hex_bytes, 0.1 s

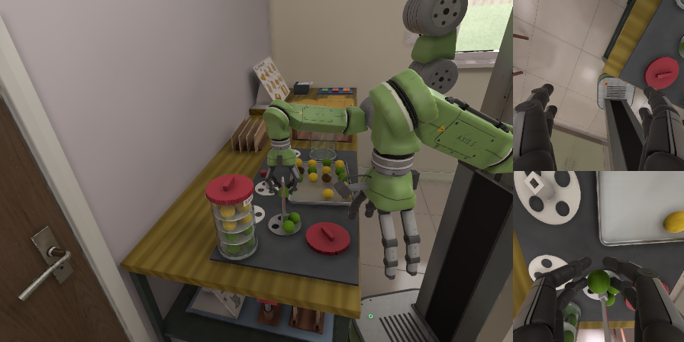R 51 541 817, 3 100 -9, 98 -5 -20, 14, tips 18 -17 145, 18 14 144, -18 24 146, -18 -24 147. L 194 387 397, 0 100 0, -13 0 99, 126, tips 18 74 147, 18 -74 147, -18 -74 147, -18 74 147. Base. Camera 632, -4 50 87, 100 8 0

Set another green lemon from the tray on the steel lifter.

78C7AA8198007E6672E40800800800800800800800800800800800800800800800800800800000800800800800800800800800800800800800800800800
